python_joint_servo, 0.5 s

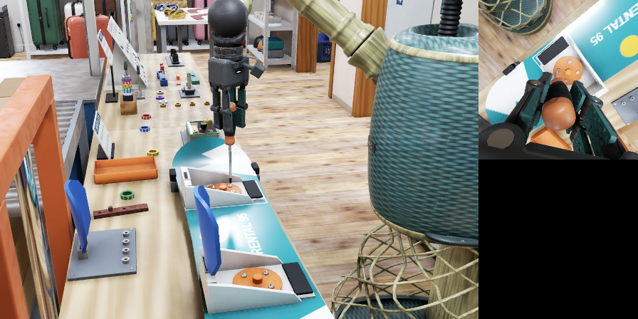R joints 130 20 72 112 125 76 125, 564 90 222, -1 -1 -100, 70 72 -1, 30. Torso joints 454. Base. Camera 570 1203 600, -2 -92 -39, -100 2 0
arm.servo_j([2.268, 0.350, 1.252, 1.948, 2.182, 1.326, 2.183])
arm.gripper.move(0.030)
torso.move(0.454)
base.move(0.000, 0.000, 0.000)

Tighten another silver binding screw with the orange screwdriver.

arm.servo_j([2.116, 0.384, 1.418, 1.952, 2.065, 1.457, 1.228])
arm.gripper.move(0.021)
